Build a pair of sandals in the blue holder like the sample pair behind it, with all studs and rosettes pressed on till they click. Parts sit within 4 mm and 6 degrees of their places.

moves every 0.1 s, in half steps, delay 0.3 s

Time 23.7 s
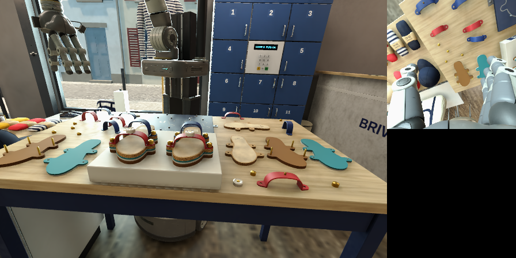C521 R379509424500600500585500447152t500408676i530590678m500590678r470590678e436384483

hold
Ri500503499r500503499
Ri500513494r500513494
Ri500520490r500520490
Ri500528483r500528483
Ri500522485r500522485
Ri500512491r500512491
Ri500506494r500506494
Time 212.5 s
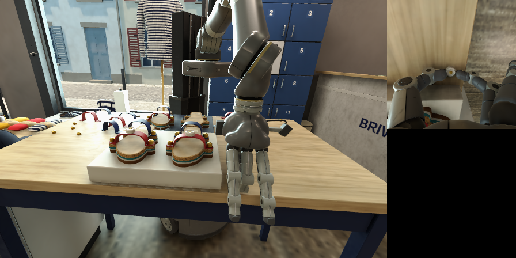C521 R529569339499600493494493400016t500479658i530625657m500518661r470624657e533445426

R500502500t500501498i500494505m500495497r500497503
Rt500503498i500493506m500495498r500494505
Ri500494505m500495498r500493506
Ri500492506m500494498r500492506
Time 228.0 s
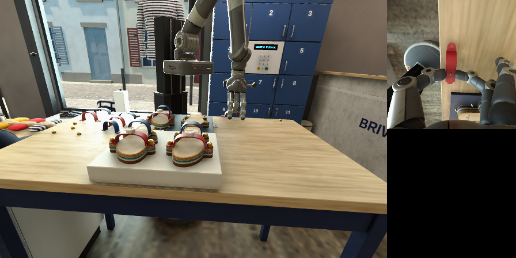C521 R552558475500600500493500400016t500477658i530603673m500517660r470603673e531398506

R432470447
R423476442
R421482440
R421486440
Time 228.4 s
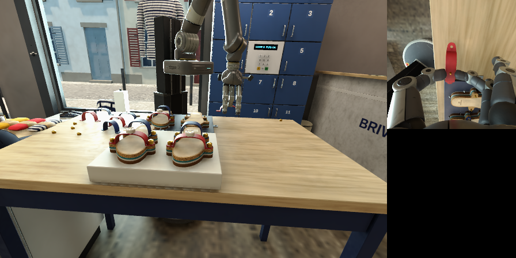C521 R541550467500600500493500400016t500477658i530599675m500517660r470600675e520393506

R421488438
R421492438
R421494440
R425496442
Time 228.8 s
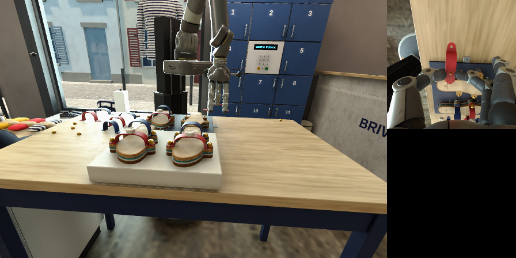C521 R523547453500600500493500400016t500477658i530599675m500517660r470600675e510392501

R432500447
R447506460
R470514476
R487514491
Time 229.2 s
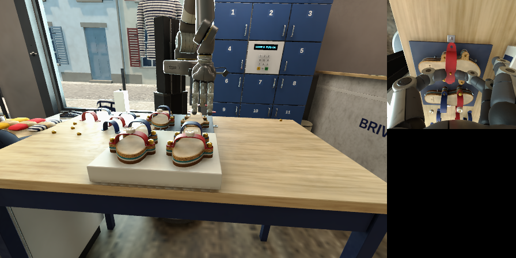C521 R505546439500600501493501400016t500477658i530599675m500517660r470600675e502395494

R496506496
hold
hold
R502500500
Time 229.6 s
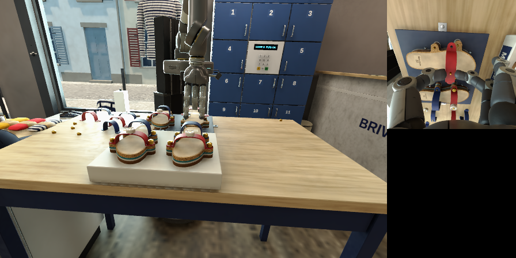C521 R502548437500600500493500400016t500477658i530599675m500517660r470600675e500397491

hold
hold
hold
hold
hold
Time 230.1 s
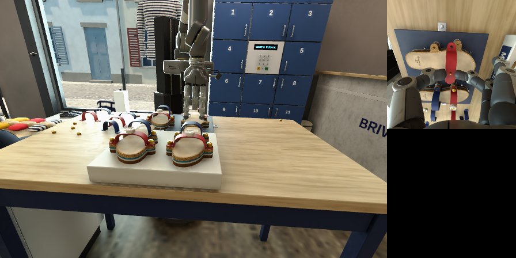C521 R502548437500600500493500400016t500477658i530599675m500517660r470600675e500397491

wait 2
R499506486498498500500
R500512474
R500514480498500500500
R501512492
R500510500
R500510500
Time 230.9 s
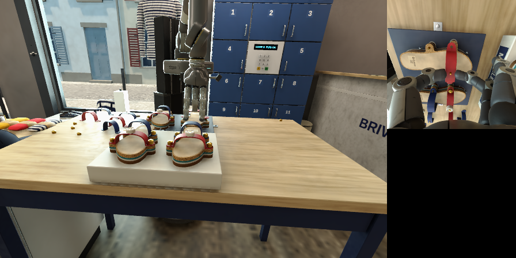C521 R502551433500600499494499400016t500477658i530599675m500517660r470600675e500399488

R500510500
R500508502
R500504502
R500502500
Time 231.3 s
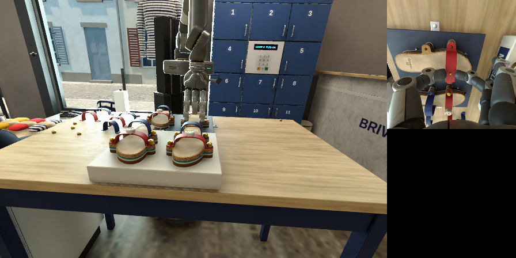C521 R502553433500600499494499400016t500477658i530599675m500517660r470600675e501400487

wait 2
Rt500504498i500499500m500495498
Rt500501499m500498499
Rt500499500i500501500m500501500
Rt500498500i500501500m500502500
Rt500496500m500504500
Rt500496500i500504498m500506500r500505497
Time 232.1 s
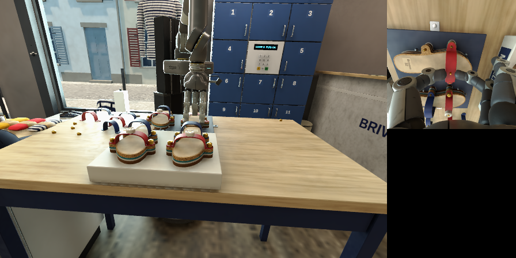C521 R502553433500600499494499400017t500477658i530600675m500517660r470600675e501400486

Rt500498500i500513492r500514491
Ri500518488r500519487
Ri500516489
Rt500501500i500511492r500512491
Ri500508493r500508494
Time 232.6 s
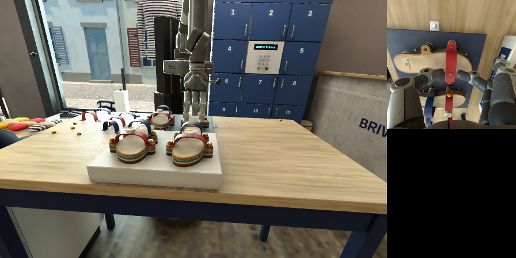C521 R502554433500600499494499400026t500474658i530607671m500523660r470608670e501401486

Ri500505495
Ri500505496r500502498
R500498500i500503497
R500486500
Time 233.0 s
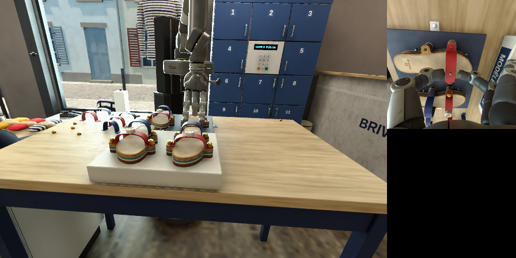C521 R502554433500600499494499400026t500474658i530620661m500523660r470623658e501401486

R496474500i500505496r500503497
R484468497i500503497
R465468495500502500500
R439474489500506500500i500505496e461488509
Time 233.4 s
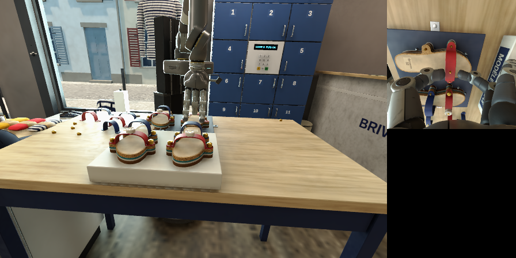C521 R502551433500600499494499400025t500474658i530620662m500523660r470622659e500399488

R417480487502508500500i500503497
R405486486502508500500
R402492484500510500500i500505496
R402494484500510500500i500503497
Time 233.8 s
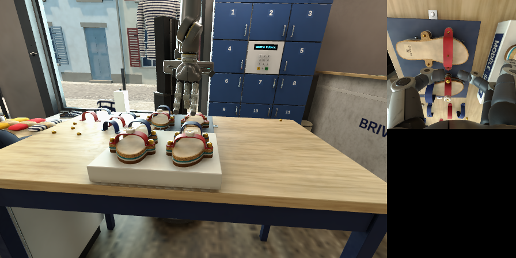C521 R489545431500600499490499400025t500474658i530621661m500523660r470622659e493396490

R402496484500510500500
R402496484500510500500i500505496
R401496486500510500500i500505496
R401498486500510500500
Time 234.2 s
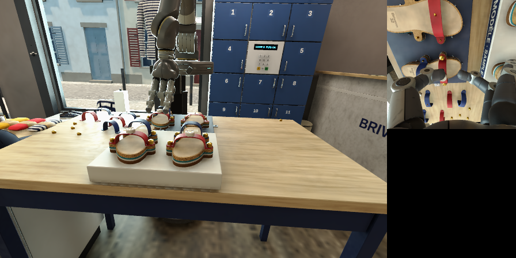C521 R468543427500600499483499401025t500474658i530619662m500523660r470622659e483398489

R402498484500510502500i500504496
R402498484500510502500i500502498
R403502486500510500500
R405508486500510500500
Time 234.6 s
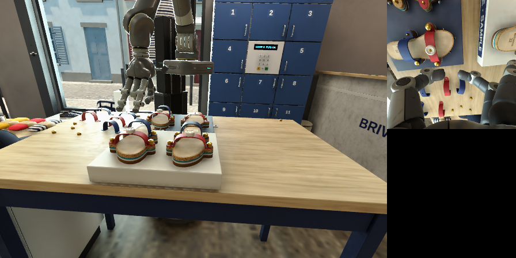C521 R445542424500600500475500403025t500474658i530623658m500523660r470622659e473401486

R409514485500508500500
R425522488500506500500
R443528492500506502500
R467532495498504502500
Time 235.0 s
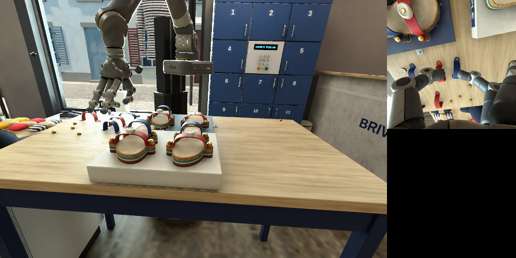C521 R424544420500600500469501405025t500474658i530625657m500523660r470622659e463408482

R490532497
R498520500
hold
hold
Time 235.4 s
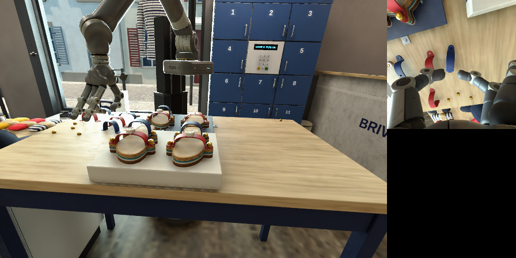C521 R416551419500600500466500406025t500474658i530625657m500523660r470622659e457414478

hold
hold
hold
hold
hold
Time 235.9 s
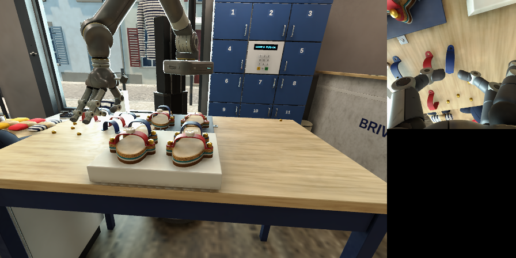C521 R416552419500600500466500406025t500474658i530625657m500523660r470622659e457415478

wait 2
R500514502
R498528504500502500500
R498532504
R498528504
R498520502
R500512500
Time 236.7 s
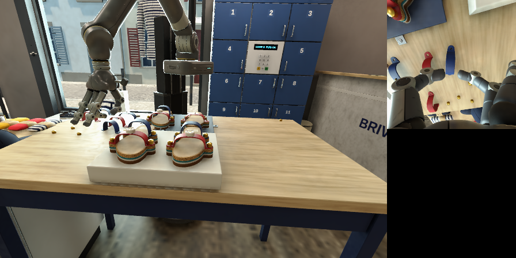C521 R416556420500600500465500406025t500474658i530625657m500523660r470622659e456417476

hold
hold
R500500500t500504500m500496500r500503498
Rt500505500m500495500
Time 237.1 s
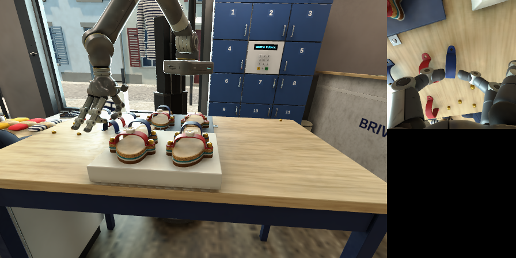C521 R415560420500600500465500406025t500474658i530625657m500523660r470622659e455419475

Rm500495500
Rt500504500m500495500
Rt500498500m500499499
Rt500500499i500498502m500496498r500498501
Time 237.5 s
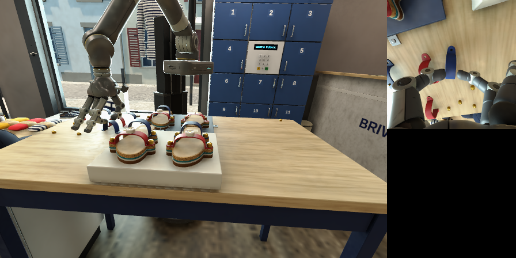C521 R415560420500600500465500406019t500478658i530625657m500520660r470624658e455419475

Rt500501498i500494505m500495497r500494505
Ri500493506r500493506
Rt500503499i500493506m500495499
Rt500504499i500492506m500495498r500492506
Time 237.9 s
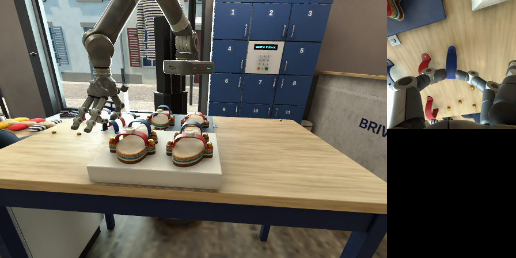C521 R415560420500600500465500406017t500478658i530624658m500518660r470623658e455419475

Ri500493506m500494498r500492506
Rt500505498i500494504m500493497r500492505
R500494500i500493505m500492497r500492505
R502482500t500506498i500494504r500492505
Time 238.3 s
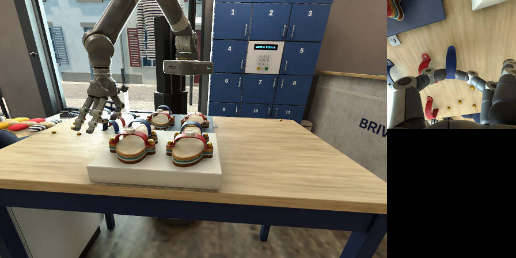C521 R415560420500600500465500406016t500477658i530615665m500517660r470615665e455419475

R504462502500498500500i500494504r500492505
R506444504i500497502r500492505
R515436507500496500500i500497501m500492496r500492504
R525438510502496500500
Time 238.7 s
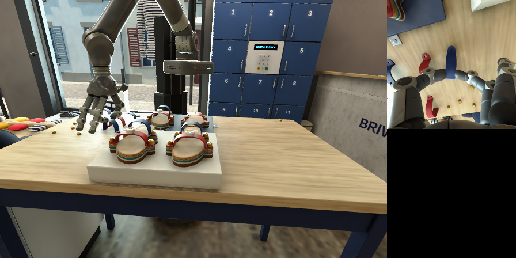C521 R416557420500600500465500406016t500478658i530607671m500517660r470605671e456416477

R537444513502496500500
R547452516500494500500i500495502r500497501
R556462522500494500500i500494503
R566470525502494500500i500493503
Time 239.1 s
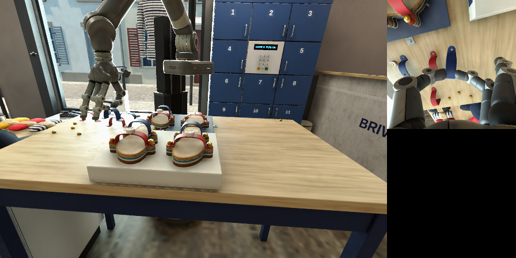C521 R420543422500600500468500405016t500478658i530603672m500517660r470597675e462407483

R574480526502494498500
R583486530502494498500
R591494533502492500500
R595498535500492500500
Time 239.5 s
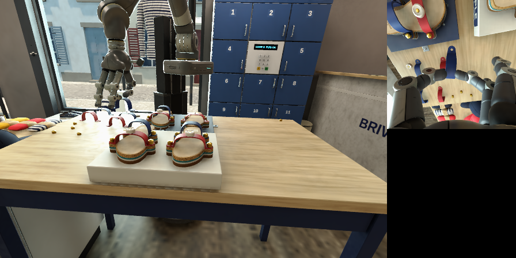C521 R433535427499600500473500404016t500478658i530597675m500517660r470594676e470398490

R597502536500492500500
R597502536502490500500
R597502536502490500500
R597502536500492498500
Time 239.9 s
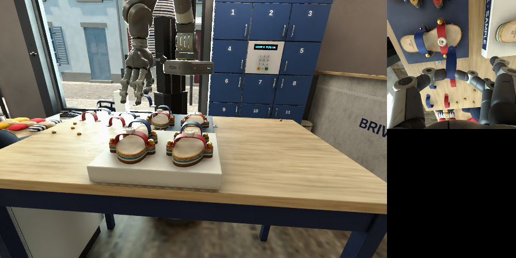C521 R454534434500600499478499402016t500478658i530595676m500517660r470594676e480392497

R597502536500492498500
R597504536500492500500
R597510534502492500500
R593516533502492498500
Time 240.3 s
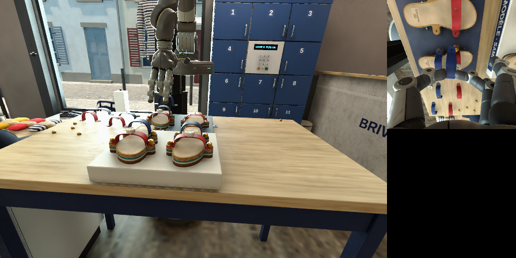C521 R475535442500600499485499401016t500478658i530595676m500517660r470594676e488388504

R578524528500494498500
R560528523500496500500
R537532515
R517532507500498498500
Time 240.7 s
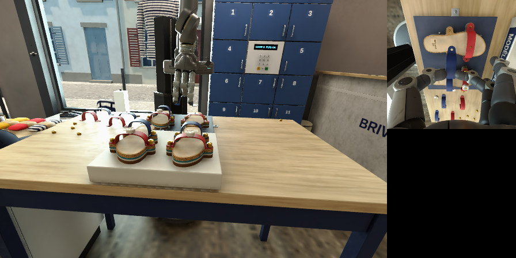C521 R496538450500600500491500400016t500478658i530595676m500517660r470594676e496387505

R504520502
hold
hold
hold
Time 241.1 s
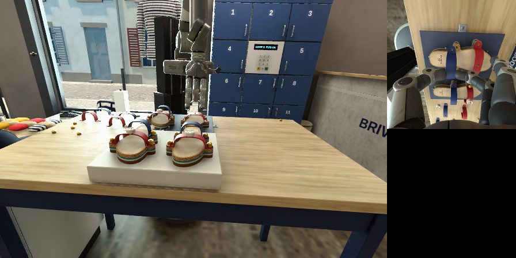C521 R503545453500600500493500400016t500478658i530595676m500517660r470594676e499390501

R500500500
hold
hold
hold
hold
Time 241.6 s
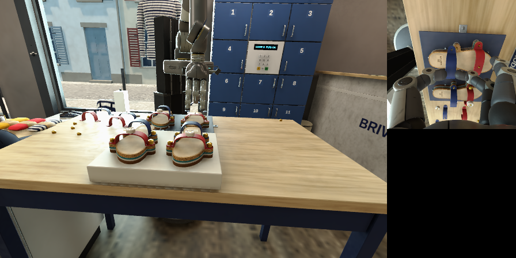C521 R503545453500600500493500400016t500478658i530595676m500517660r470594676e498390501

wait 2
R499506486500498502500
R498512474502496502500
R498516478
R499514490
R500512500
R500510502
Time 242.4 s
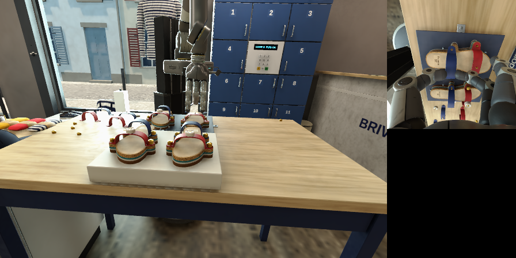C521 R503546449499600501495501400016t500478658i530595676m500517660r470594676e499392497

R500510500e493504493
R500510500
hold
hold
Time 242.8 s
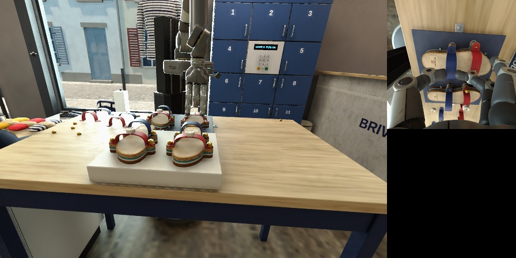C521 R503549449499600501495501400016t500478658i530595676m500517660r470594676e499394495

hold
Rt500503498m500496498
Rt500500501m500499500
Rt500498500m500502500
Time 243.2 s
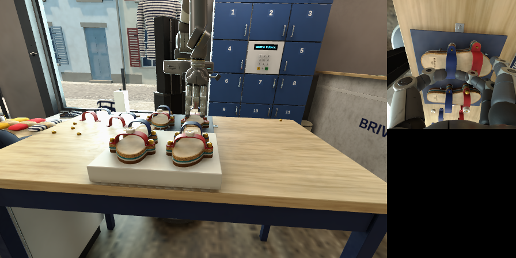C521 R503550449499600501495501400016t500478659i530595676m500517660r470594676e499394495

Rt500497500m500503500
Rt500495500m500505500
Rt500497500i500511495m500505500r500511494
Ri500520489r500517491
Rt500500499i500520488r500517491
Ri500515489r500519488
Ri500511491r500514490
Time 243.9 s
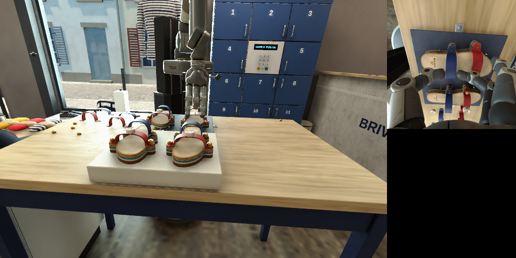C521 R503550449499600501495501400025t500474658i530605671m500523660r470603672e499394495

Ri500508493r500510492
hold
Ri500503498r500503497
hold
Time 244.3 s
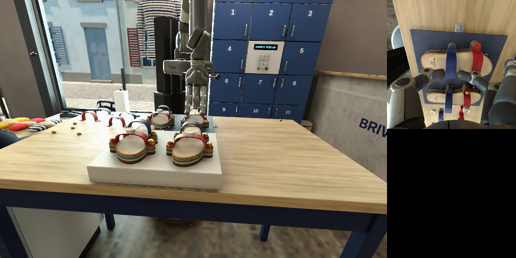C521 R503550449499600501495501400026t500474658i530622659m500523660r470622660e499394495

hold
R502486500t500505500m500495500
R510472501
R535472507498500500500t500501501m500499500
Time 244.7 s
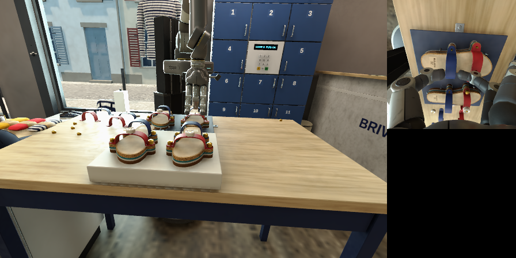C521 R503550449499600501495501400026t500474658i530625657m500523660r470622659e499394495

R563480513t500504498i500498501m500493496r500501499
R586492517498500500500t500501500i500500499m500499500r500503497
R600500518496500500500t500502498i500499500m500494497r500502498
R606506520496500500500t500507497i500495505m500488495r500499501
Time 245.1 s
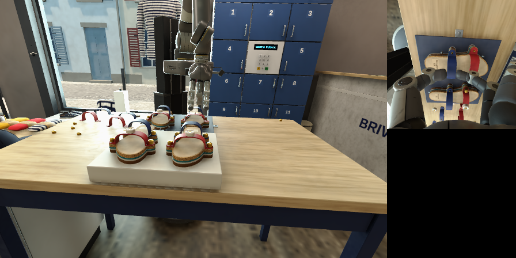C521 R511545450499600500494500400018t500478658i530624658m500519660r470621660e502391500

R608510521496500500500t500501500i500501500m500498500r500504497
R606512520t500499502i500502499m500505503
R604512520496498498500
R606512520496498498500r500504496
